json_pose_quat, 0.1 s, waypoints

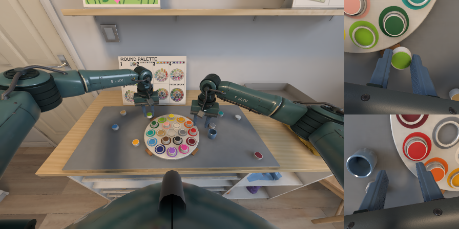R 484 -136 896, -1 0 -100, 19 98 0, 42. L 554 121 897, -1 1 -100, -18 98 1, 28. Base. Head 0 43. Camera 112 0 1307, 73 0 -68, 0 -100 0
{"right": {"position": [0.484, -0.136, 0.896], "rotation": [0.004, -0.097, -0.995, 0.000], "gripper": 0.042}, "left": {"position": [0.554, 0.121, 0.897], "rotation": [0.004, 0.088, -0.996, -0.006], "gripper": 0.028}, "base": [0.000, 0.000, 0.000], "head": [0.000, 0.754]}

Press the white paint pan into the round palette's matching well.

{"right": {"position": [0.508, -0.211, 0.902], "rotation": [0.006, -0.085, -0.996, -0.002]}, "left": {"position": [0.553, 0.085, 0.897], "rotation": [0.004, 0.088, -0.996, -0.005], "gripper": 0.000}, "head": [-0.003, 0.752]}
